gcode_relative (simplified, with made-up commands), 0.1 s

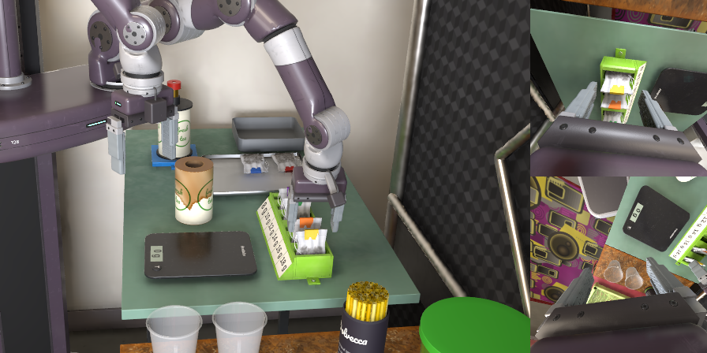R 345 48 281, 0 0 -100, 0 100 0, 94. L 489 336 116, -18 14 -97, -62 -78 0, 74. Base. Camera 1303 -617 793, -64 64 -42, 69 72 5

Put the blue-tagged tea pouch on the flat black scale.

T2 G91 G1 X-20.0 Y11.1 Z5.0 A-0.6 B0.6 C-7.7 S74.3
